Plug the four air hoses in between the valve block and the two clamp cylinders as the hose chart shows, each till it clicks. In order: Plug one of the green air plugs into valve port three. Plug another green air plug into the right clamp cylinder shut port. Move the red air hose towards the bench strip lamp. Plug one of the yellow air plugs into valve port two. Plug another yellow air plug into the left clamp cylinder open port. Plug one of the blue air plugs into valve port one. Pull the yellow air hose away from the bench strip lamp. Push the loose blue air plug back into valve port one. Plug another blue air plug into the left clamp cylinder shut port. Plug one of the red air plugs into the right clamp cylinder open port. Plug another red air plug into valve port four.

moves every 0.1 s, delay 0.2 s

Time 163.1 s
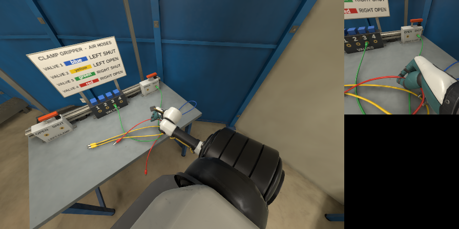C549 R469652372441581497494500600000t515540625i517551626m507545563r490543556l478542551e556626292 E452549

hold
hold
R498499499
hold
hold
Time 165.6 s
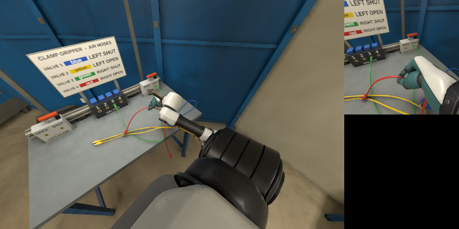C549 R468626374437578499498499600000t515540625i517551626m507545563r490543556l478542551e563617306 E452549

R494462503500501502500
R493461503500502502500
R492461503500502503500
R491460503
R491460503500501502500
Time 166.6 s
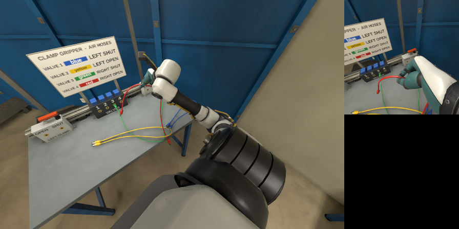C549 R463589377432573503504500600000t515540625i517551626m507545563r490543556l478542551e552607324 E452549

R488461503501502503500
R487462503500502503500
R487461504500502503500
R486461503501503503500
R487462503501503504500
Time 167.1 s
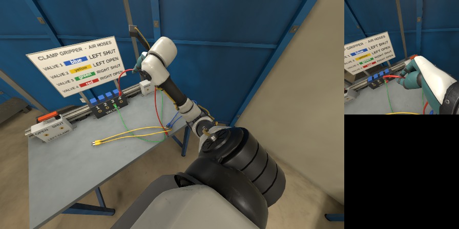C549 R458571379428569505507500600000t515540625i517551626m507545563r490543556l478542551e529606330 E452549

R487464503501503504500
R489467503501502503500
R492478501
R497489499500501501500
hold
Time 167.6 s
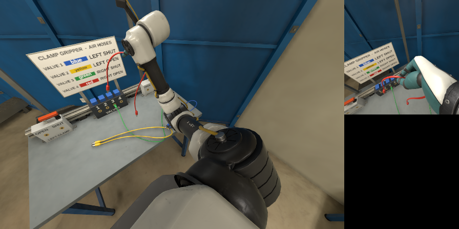C549 R452554382425565509511500599000t515540625i517551625m507545563r490543556l478542551e505598332 E452549

hold
R500498498
hold
hold
R499497497
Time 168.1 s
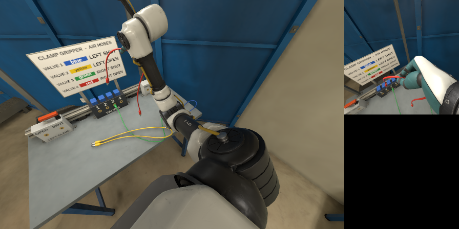C549 R451552382424564509512500599000t515540625i517551625m507545563r490543556l478542551e502597332 E452549

hold
R500497497
hold
hold
hold
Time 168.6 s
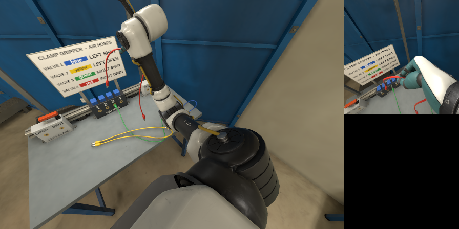C549 R451551382424564509512500599000t515540625i517551625m507545563r490543556l478542551e502597332 E452549

hold
hold
hold
hold
hold
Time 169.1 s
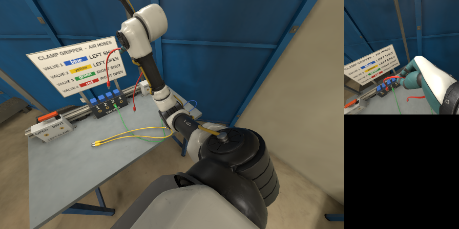C549 R451551382424564509512500599000t515540625i517551625m507545563r490543556l478542551e502597332 E452549

hold
hold
hold
hold
hold
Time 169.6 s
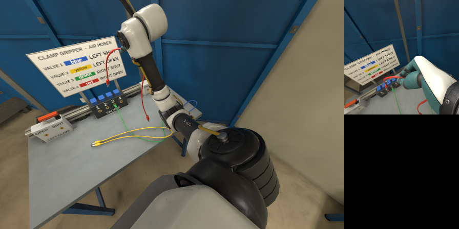C549 R451551382424564509512500599000t515540625i517551625m507545563r490543556l478542551e502597332 E452549

hold
hold
hold
hold
hold
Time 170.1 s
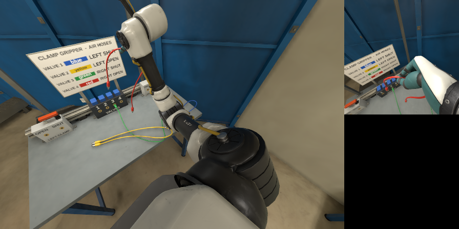C549 R451551382424564509512500599000t515540625i517551625m507545563r490543556l478542551e502597332 E452549

hold
hold
hold
hold
hold
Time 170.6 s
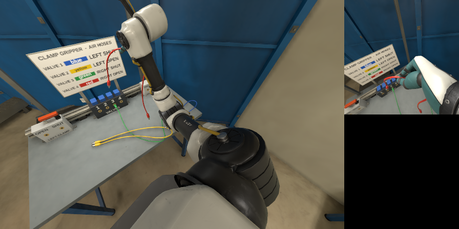C549 R451551382424564509512500599000t515540625i517551625m507545563r490543556l478542551e502597332 E452549

hold
hold
hold
hold
hold
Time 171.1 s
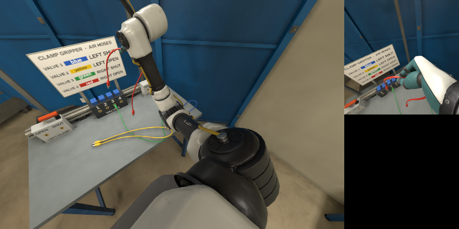C549 R451551382424564509512500599000t515540625i517551625m507545563r490543556l478542551e502597332 E452549

hold
hold
hold
hold
hold
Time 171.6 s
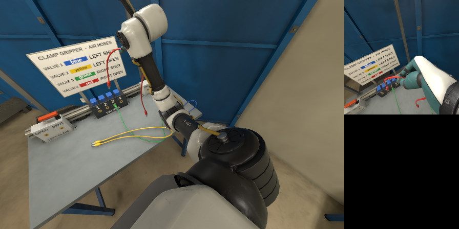C549 R451551382424564509512500599000t515540625i517551625m507545563r490543556l478542551e502597332 E452549

hold
hold
hold
hold
hold
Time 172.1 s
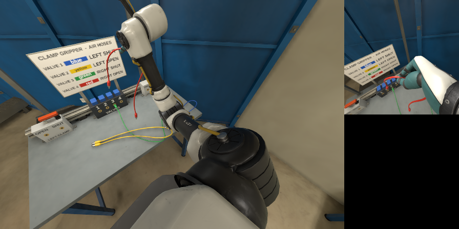C549 R451551382424564509512500599000t515540625i517551625m507545563r490543556l478542551e502597332 E452549

hold
hold
hold
hold
hold
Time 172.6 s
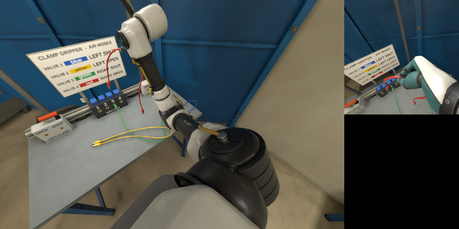C549 R451551382424564509512500599000t515540625i517551625m507545563r490543556l478542551e502597332 E452549

hold
hold
hold
R492508499500499500500
R484518500
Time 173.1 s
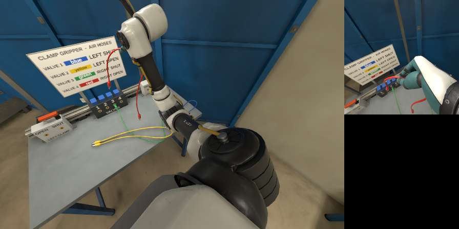C549 R451551382424564509512500599000t515540625i517551625m507545563r490543556l478542551e502597332 E452549

R477525501500498500500
R477525502
R481526504500498501500
R488526506
R502525512501500500500
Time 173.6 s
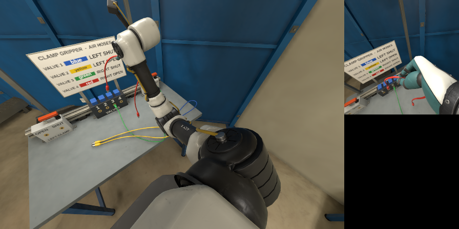C549 R444560383424565507510500600000t515540625i517551625m507545563r490543556l478542551e498602326 E452549

R515523517501502500500
R524521520
R527520521500503501500
R526521520500503500500
R524523519500503500500
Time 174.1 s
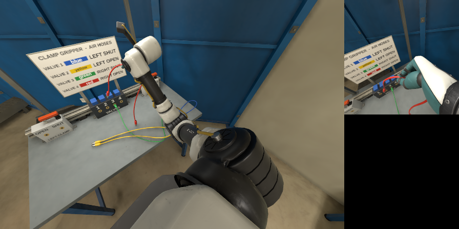C549 R446573390424564508510500599000t515540625i517551625m507545563r490543556l478542551e511608326 E452549

R522526517500502500500
R521529516500502500500
R519534514500503500500
R517537513
R516540512501503500500
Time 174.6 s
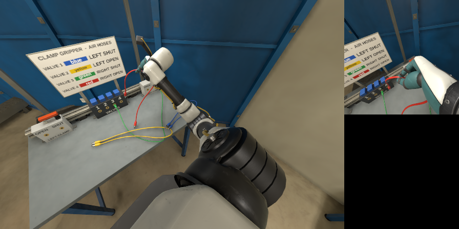C549 R457586400424564511514500599000t515540625i517551625m507545563r490543556l478542551e535608327 E452549

R516540512
R516540512500502500500
R517538513500502500500
R518537514
R520536516500502499500
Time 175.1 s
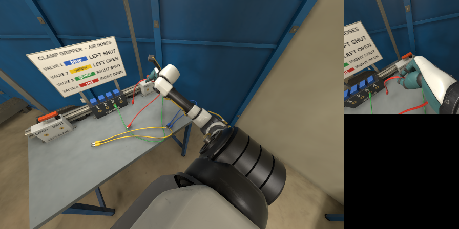C549 R465605407425564514518500598000t515540625i517551625m507545563r490543556l478542551e548610323 E452549

R523534517500501498500
R524532518500501498500
R526531520500500498500
R526530520499500498500
R526530520499500497500
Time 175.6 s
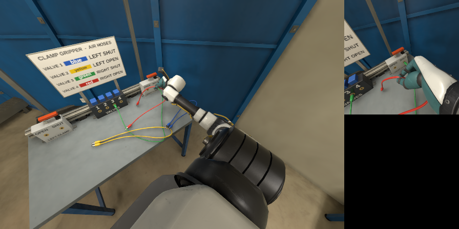C549 R475624416426566515520500598000t515540625i517551625m507545563r490543556l478542551e554610320 E452549

R526531519500501496500
R525531519500501496500
R524531518500501496500
R522529517499500496500
R519527515499500496500
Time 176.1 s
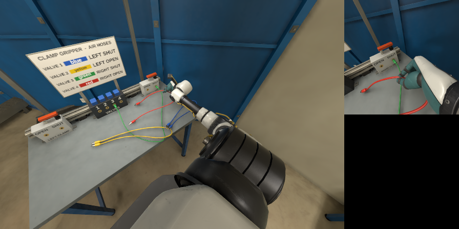C549 R488639426430570515520500598000t515540625i517551625m507545563r490543556l478542551e554609321 E452549

R518525514499500496500
R518525513500501496500
R517524513500501496500
R516523512499501496500
R510513508
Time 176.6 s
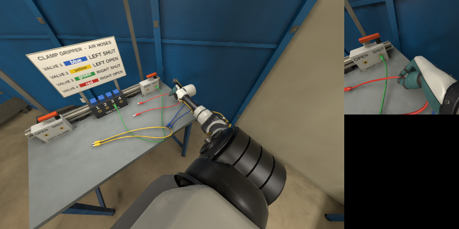C549 R498654434434574513520500598000t515540625i517551625m507545563r490543556l478542551e547608325 E452549

R505504502500500498500
hold
R500497497
hold
hold
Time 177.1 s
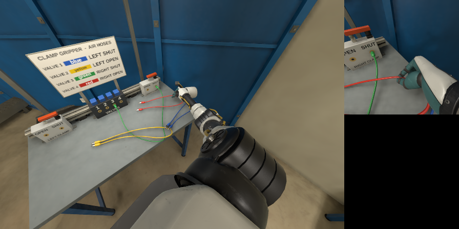C549 R503661438437577513520500598000t515540625i517551625m507545563r490543556l478542551e540606328 E452549

hold
hold
hold
hold
hold
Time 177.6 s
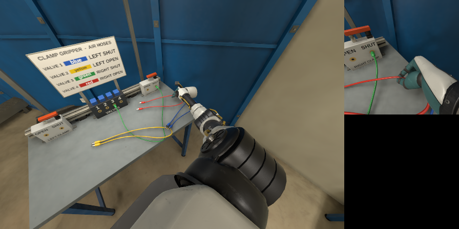C549 R503661438437577513520500598000t515540625i517551625m507545563r490543556l478542551e540606328 E452549

hold
R500498498
R500502498
R499506498t503529486i505472485
R499505497t502519491i503482491m500500502r500499502l500499501
Rt501499498i500502499m500499506r500498506l500499503
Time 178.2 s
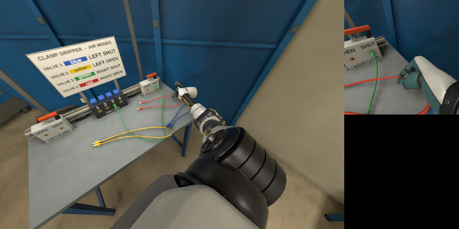C549 R503662438437577513520500598000t515540625i517551625m507545563r490543556l478542551e540606329 E452549

Rt500486500i498517500m500497509l501497506
R500497498t499483500i497520500m500499508l501498507
Rt500484501i498518500m500500506r500500502
Rt500493500i499507500m500500502r500500502
Rt500499500i500501500m500501501r500500502
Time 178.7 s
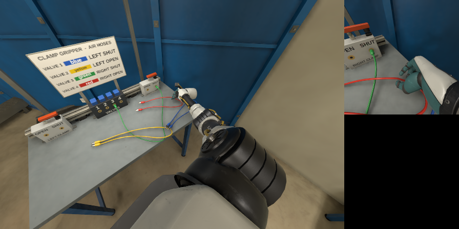C549 R503663438437577513520500598012t515528624i515566625m507543572r490541562l479539558e539606329 E452549

R500496498r500500502
R500486498r500500502
R500474498r500500502
R499466495
R497467490t500502500i500497500
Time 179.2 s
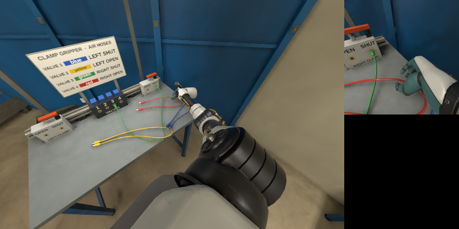C549 R503661438437577513520500598017t515524624i515570625m507544574r490541565l479539559e539606329 E452549

R494469481t501506499i501495499
R490471474t500502500i500497500
R488474471t501508499i501493499m500500499r500500499
R489477474t499499501i499500501m500500501r500499500
R493485483t500507499i500493499m500500499r500500499l500500499
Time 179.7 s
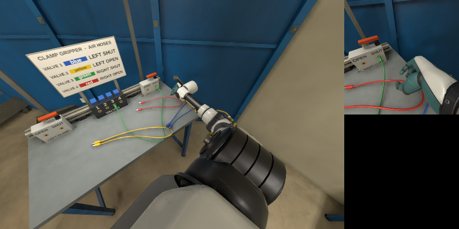C549 R500646431437577513521500598012t515528624i516566625m507544574r490541566l479539559e553606324 E452549

Rt499496501i499503501m499500501r500500501l500500501
hold
Rm500500501l500500501
hold
hold
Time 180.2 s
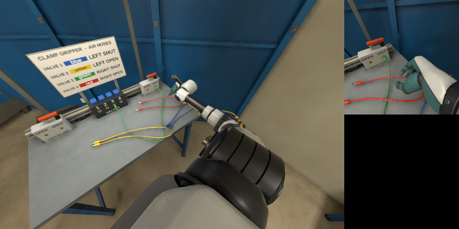C549 R498642426437577513520500598011t515528624i515565625m506544574r490540566l479539560e560605322 E452549

hold
R500498499
hold
R500498500
hold
R500498499
hold
R498498491
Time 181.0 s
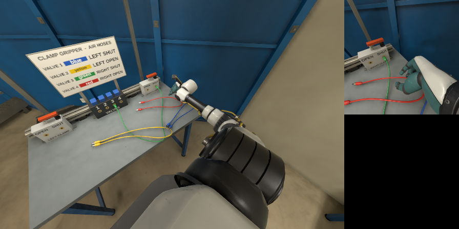C549 R498642426437577513520500598013t515527625i515566626m507544574r490540566l478539560e560605322 E452549

R493498478
R489498464
R486499455
R485499451
R484499450
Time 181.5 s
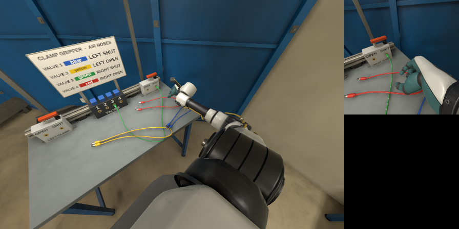C549 R495642417437577513520500598013t515527625i515566626m507544574r490540566l478539560e565605319 E452549

R485498454
R487498462
R491499474
hold
hold
